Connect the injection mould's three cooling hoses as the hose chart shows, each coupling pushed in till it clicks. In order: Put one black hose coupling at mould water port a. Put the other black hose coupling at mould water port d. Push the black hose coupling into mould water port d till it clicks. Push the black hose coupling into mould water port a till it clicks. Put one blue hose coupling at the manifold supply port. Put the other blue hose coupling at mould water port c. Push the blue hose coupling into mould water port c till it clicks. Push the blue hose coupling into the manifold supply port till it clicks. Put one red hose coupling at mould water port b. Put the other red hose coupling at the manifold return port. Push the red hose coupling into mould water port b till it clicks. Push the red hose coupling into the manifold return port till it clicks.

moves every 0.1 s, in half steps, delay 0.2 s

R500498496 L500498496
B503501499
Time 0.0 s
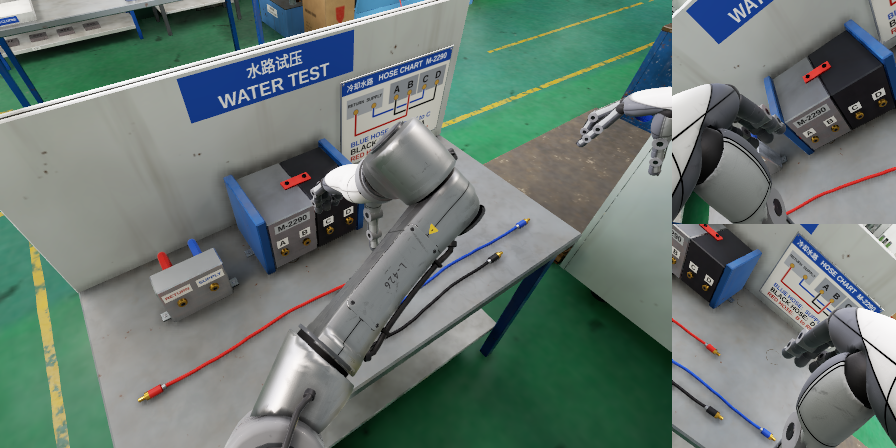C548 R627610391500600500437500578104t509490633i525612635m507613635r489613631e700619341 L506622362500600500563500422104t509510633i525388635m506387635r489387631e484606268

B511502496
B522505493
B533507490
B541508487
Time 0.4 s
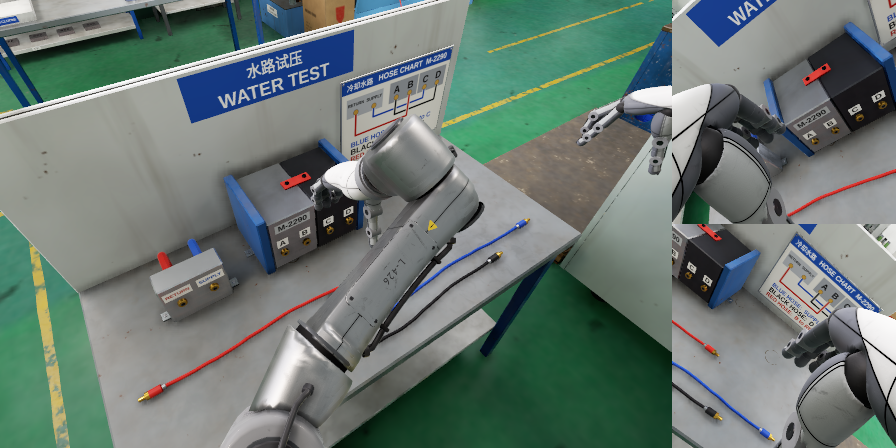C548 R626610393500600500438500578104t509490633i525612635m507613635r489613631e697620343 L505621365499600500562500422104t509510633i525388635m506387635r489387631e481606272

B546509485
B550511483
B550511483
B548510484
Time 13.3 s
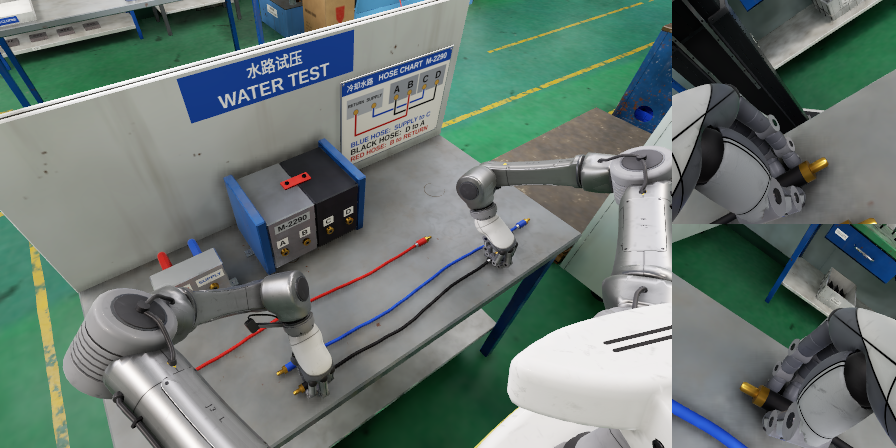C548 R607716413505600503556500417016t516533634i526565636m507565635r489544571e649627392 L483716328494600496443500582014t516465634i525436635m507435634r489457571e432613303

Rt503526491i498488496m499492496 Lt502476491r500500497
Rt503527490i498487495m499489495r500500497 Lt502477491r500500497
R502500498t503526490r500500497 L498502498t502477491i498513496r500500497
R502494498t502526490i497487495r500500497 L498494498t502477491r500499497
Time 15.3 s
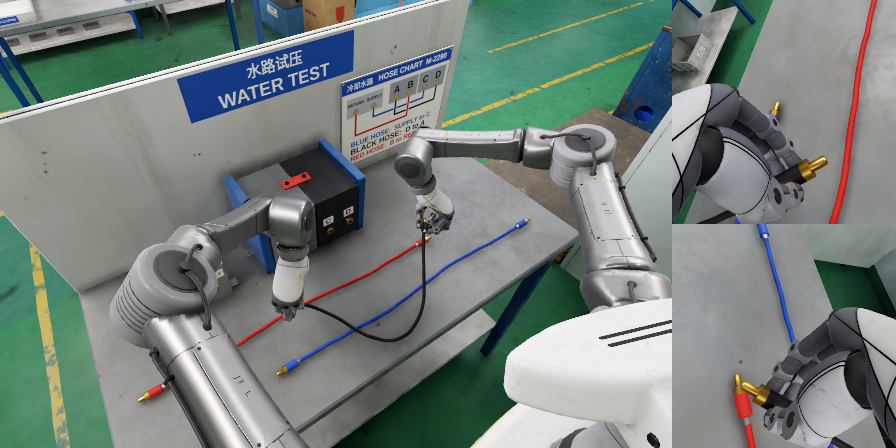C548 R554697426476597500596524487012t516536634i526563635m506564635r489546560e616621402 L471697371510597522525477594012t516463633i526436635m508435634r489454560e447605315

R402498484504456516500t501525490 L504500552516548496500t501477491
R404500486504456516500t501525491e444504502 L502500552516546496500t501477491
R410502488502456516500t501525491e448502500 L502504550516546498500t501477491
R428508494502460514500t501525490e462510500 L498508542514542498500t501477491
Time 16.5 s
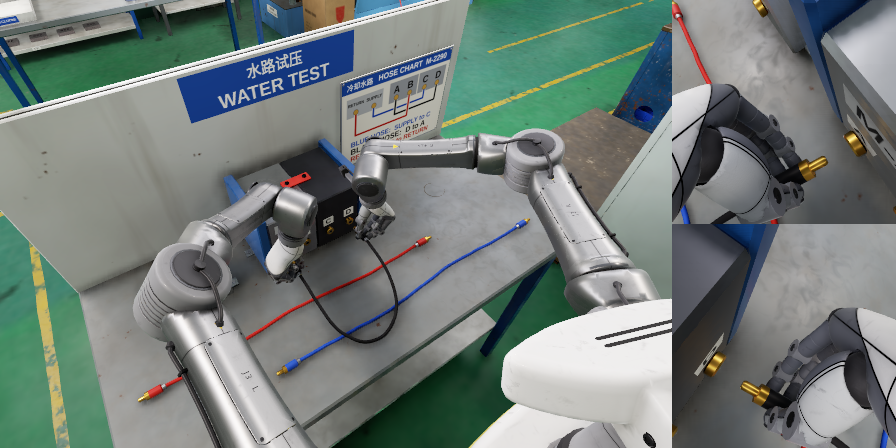C548 R517700422462591482576542549012t516536634i526563635m506564635r489546560e598624402 L472700394533591527576458549012t516463634i526436635m508435634r489454560e449609318

R496500506t500524491 L496500504500498500500t501477491
R492500512498502500500t500524491 L494500512498496500500t501477491
R490500516t500524491 L492498516498494500500t501477491
R490498516t500524491 L492498516t501477491
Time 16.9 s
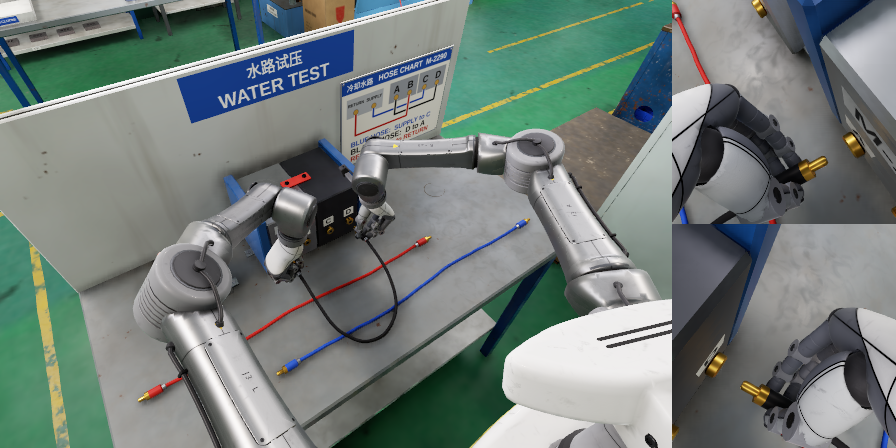C548 R516701423462591482577542549012t516536634i526563635m506564635r489546560e597625402 L471701395532591527576458550012t516463634i526436635m508435634r489454560e449611319

R492498512500502500500t500524491 L492498512500498498500t501477491
R494498510t500524491 L492498508t501477491
R494498506t500524491 L492498506t501477491
R494496506t500524491 L494498506t501477491
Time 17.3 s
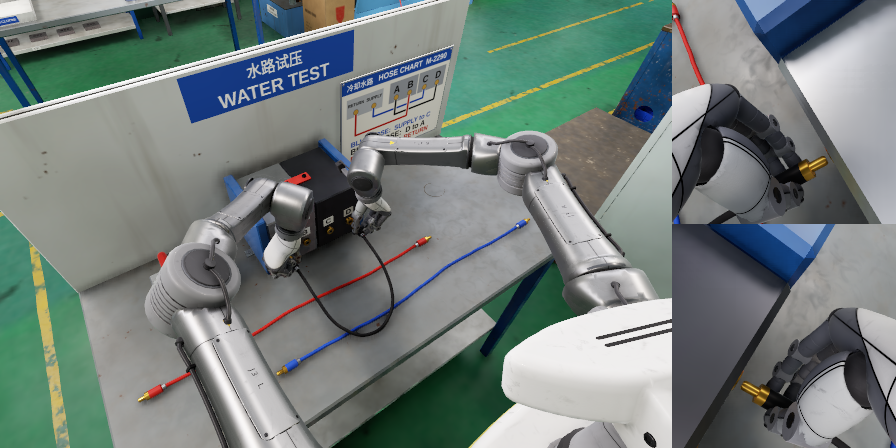C548 R514701427462590481577543547012t516536634i526563635m506564635r489546560e595626402 L469701398532591527574458552012t516463634i526436635m508435634r489454560e451613321

Rt500524491 Lt501477491
Rt500524491 Lt501477491
Rt500524491 Lt501477491
Rt500524491 Lt501477491
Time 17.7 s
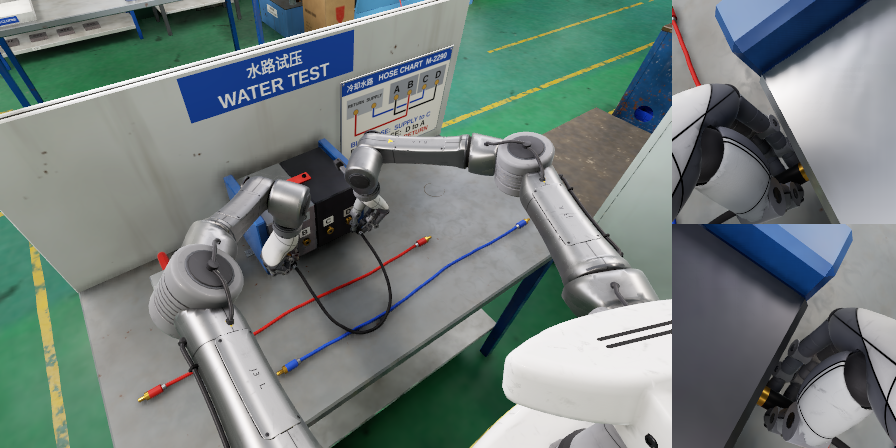C548 R513701429462590482577542547012t516536634i526563635m506564635r489546560e594626402 L469701400532591527574458552012t516463634i526436635m508435634r489454560e451614321

Rt500524491 Lt501477491
R496498502t499524491 L496498504t501477491
R494498506t499524491 L494498508t501477491
R492498510t499524491 L492498510t501477491
R490498512t499524491 L490500512t501477492
Rt499524491 L492500508t501478492
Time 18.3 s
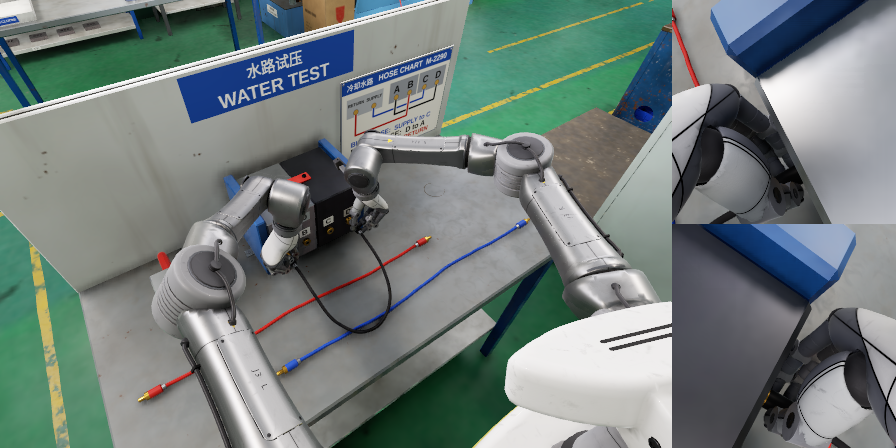C548 R513701430462590482577542547012t516536634i526563635m506564635r489546560e593626402 L468701401533591527574458552012t516463634i526436635m507435634r489454560e452615322

R496498504t499524491 Lt501477491
Rt499524491 Lt501477491
Rt499524491 Lt501477491
Rt499524491i497486494 Lt501478492
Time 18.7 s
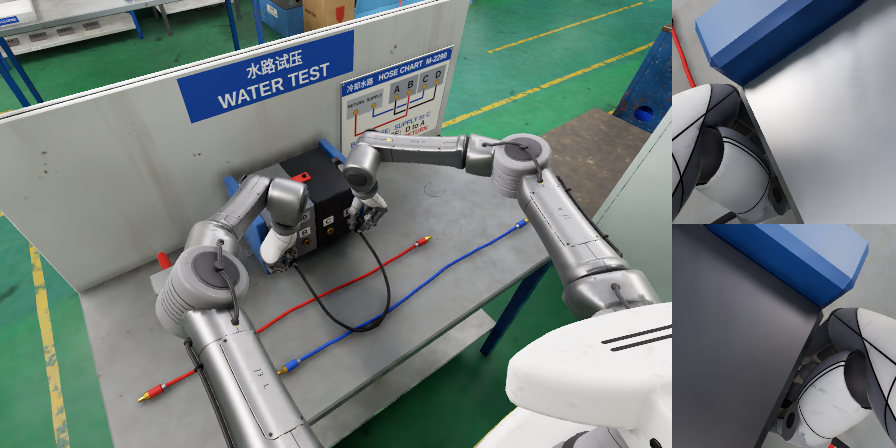C548 R512701430462590481577542547012t516536634i526563635m506564634r489546560e592626402 L467701402533591527574458552011t516463633i526436635m507435634r489454560e452615322

Rt499520493i498488495m500492496 Lt501482494i498510496m499509496
R496498502t499508498i499496499m500497499 L498498498t500493498i499504499m499503499
R498498498t500499500i501500500m500501500 L500498496t500501500i500499500m500499500
R502498492i500501500 L504500490
R508500486m500501500 L508500484i500499500m500499500
R510500480t500499500i500501500 L510500480t500500499i500499500m500499500
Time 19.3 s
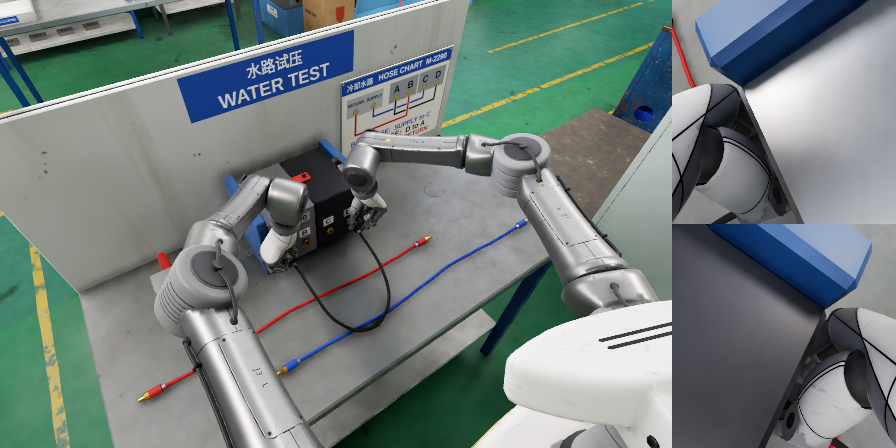C548 R512701430461590482577542547015t516534634i526565636m506566635r489546560e592626402 L468701401532591527574458552015t516466634i526435635m507434634r489454560e452615322

R512500480t500498500i500503500m500502500 L510500480t500501500i500497500m500497500
R508500486t499496500i500504500m500503500 L508500486t500503500i500497500
Rt500497500 Lm500499500
Rt500499500i500503500m500502500r500499504 Li500498500m500499500r500501503
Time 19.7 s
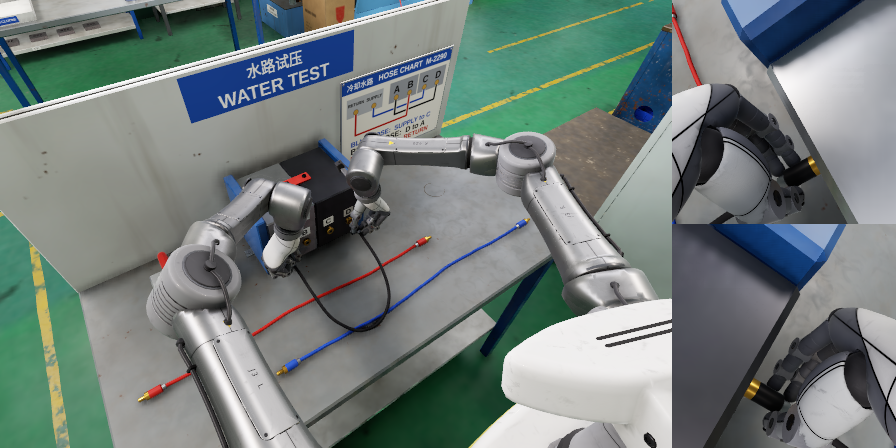C548 R514701427461590482577542547020t515531634i526568636m506568635r489546560e595626402 L470701398532591528574458552019t516467634i526432635m507431634r489454560e451613320

Rm500502500r500497506 Li500498500r500501506
Rt500502501i500498500m501500501r500497510 Lt500500501i500502500m500500501r500502511
Rt501505501i500494500m501496501 Lt501496501i500505500m500504501r500502508
Rt501505500m500495500 Li500506500
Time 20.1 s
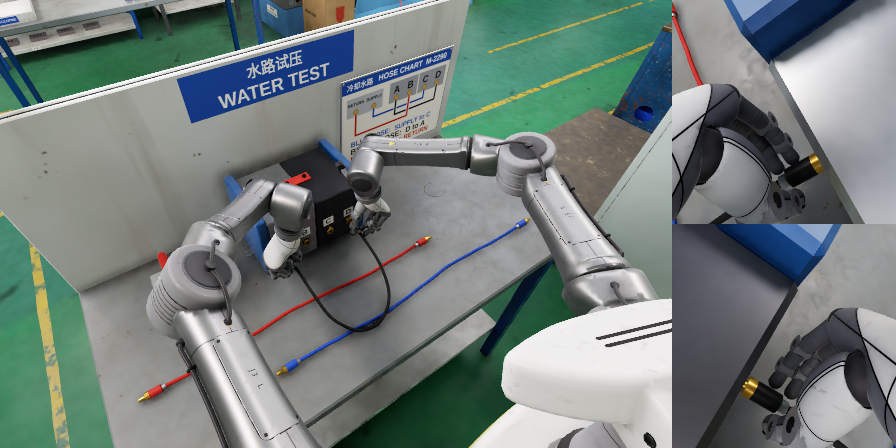C548 R514702427461590482577542547023t515530634i526570636m506570635r489543567e595626402 L470702398532591527574458552022t515469634i526430636m507430635r489456567e451613321

Rt501507500i500494500m500494500 Lt501494500i500506500m500505500
Rt500502500i500494500m500494500 Lt500499500i500501500m500506500
Ri500499500m500494500 Lm500506500
Rt500501499m500494500 Lm499506500
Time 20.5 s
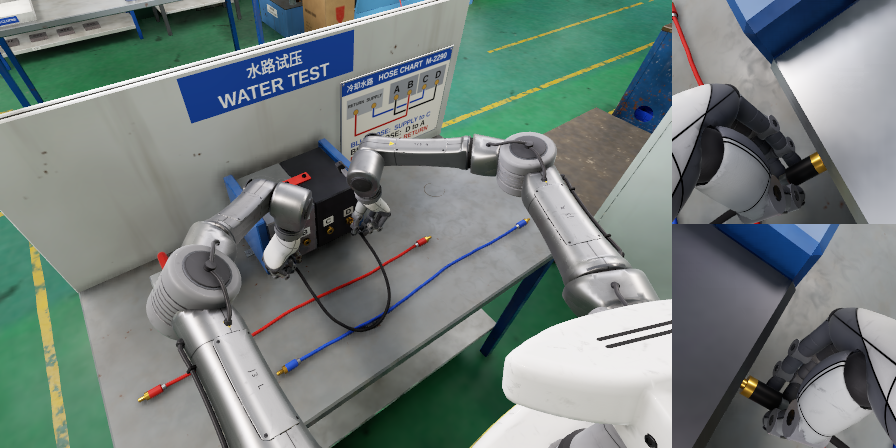C548 R514702427461590482577542547013t516534635i526564636m507563636r489543571e595626402 L470701398532591527574458552014t516465635i526435636m507437636r489457571e451613321

Rt501508498i499494498m500497498 Lm499506499
Rt502519495i498489497m499493496r500501498 Lm500507499
Rt503529490i497485495m499489494r500500497 Lm500507499
Rt504532487i496483493m499487492r500500497 Lt502487497i499506498m500505497r500500499
